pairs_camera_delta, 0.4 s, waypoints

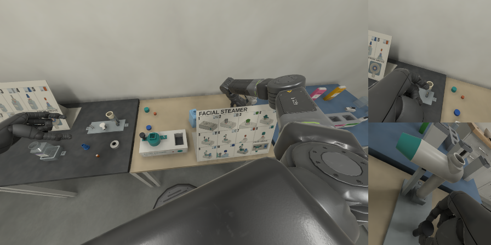R 349 -86 836, 0 58 82, 98 14 -10, 11, tips 15 28 124, 15 65 125, 6 43 72, -10 40 64, -21 40 57. L -379 11 385, 56 6 82, 61 65 -46, 54, tips 16 0 125, 15 -93 126, 6 -44 74, -10 -40 66, -22 -39 59. Base. Head -23 54. Camera 690, 0 -58 -81

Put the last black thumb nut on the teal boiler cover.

R: position x=+0 y=-16 z=-21 grip=-11 thumb thumb_x=+1 thumb_y=+12 thumb_z=-3 index index_x=+2 index_y=-11 index_z=-3 middle middle_x=+0 middle_y=+0 middle_z=-5 ring ring_x=+0 ring_y=+0 ring_z=-5 little little_x=+0 little_y=+1 little_z=-4 | L: position x=+0 y=+0 z=+0 rotation rx=+0.0 ry=+0.1 rz=+0.0 grip=+1 thumb thumb_x=+0 thumb_y=+0 thumb_z=+0 index index_x=+0 index_y=+0 index_z=+0 middle middle_x=+0 middle_y=+0 middle_z=+0 ring ring_x=+0 ring_y=+0 ring_z=-1 little little_x=+0 little_y=+0 little_z=+0 | base forward=+0 left=+0 turn_left=+0.0 | head pan=+0.0 tilt=-0.1
